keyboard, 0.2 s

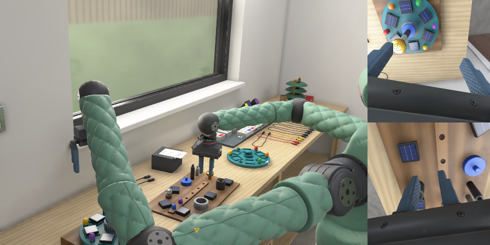R 118 699 1479, 1 100 1, -91 0 40, 30. L -242 495 1075, 0 100 0, -81 0 -59, 110. Base. Camera 804, 1 31 95, 100 -4 0

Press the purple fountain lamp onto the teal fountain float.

R> a33 f7 s36
